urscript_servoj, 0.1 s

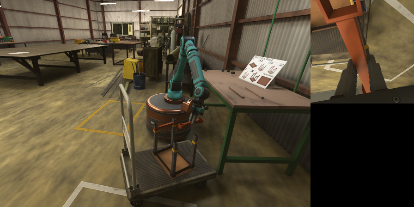R joints 83 29 99 -31 40 86, 92 -850 624, -30 -30 -91, 57 -82 8, 18. Base. Camera -163 -1858 1214, -1 91 -40, 100 1 1
servoj([1.4469, 0.5089, 1.7354, -0.5494, 0.6921, 1.4955])
rq_move(213)
set_base([0.000, 0.000, 0.0000])

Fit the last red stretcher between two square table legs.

servoj([1.4859, 0.6152, 1.6144, -0.4674, 0.7796, 1.4280])
rq_move(254)
set_base([0.000, 0.000, 0.0002])
